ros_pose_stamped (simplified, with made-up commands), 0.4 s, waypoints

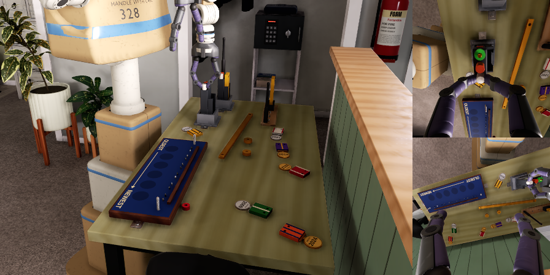R 340 -109 333, 0 0 -100, 0 100 0, 126, tips 0 -74 146, 0 74 147. L 281 90 147, 0 -1 -100, 95 31 0, 8, tips 0 11 144, 0 -13 145. Base. Camera 920 -1023 533, -45 79 -42, 87 50 1
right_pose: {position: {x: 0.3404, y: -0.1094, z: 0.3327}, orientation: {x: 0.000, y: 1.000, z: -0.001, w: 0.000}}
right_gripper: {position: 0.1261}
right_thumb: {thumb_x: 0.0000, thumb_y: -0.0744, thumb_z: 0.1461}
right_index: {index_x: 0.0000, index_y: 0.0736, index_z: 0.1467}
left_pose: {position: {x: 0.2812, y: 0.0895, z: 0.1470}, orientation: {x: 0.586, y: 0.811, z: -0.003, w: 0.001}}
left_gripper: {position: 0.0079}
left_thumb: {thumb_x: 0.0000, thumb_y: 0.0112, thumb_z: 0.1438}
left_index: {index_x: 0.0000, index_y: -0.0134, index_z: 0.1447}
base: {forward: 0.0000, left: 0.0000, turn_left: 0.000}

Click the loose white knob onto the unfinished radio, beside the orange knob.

right_pose: {position: {x: 0.3414, y: -0.1092, z: 0.3328}, orientation: {x: 0.000, y: 1.000, z: 0.000, w: 0.000}}
left_pose: {position: {x: 0.2810, y: 0.0906, z: 0.1542}, orientation: {x: 0.586, y: 0.811, z: -0.002, w: -0.001}}
left_gripper: {position: 0.0000}
left_thumb: {thumb_x: 0.0000, thumb_y: -0.0183, thumb_z: 0.1255}
left_index: {index_x: 0.0000, index_y: 0.0307, index_z: 0.1149}
base: {forward: -0.0001, left: 0.0001, turn_left: 0.000}
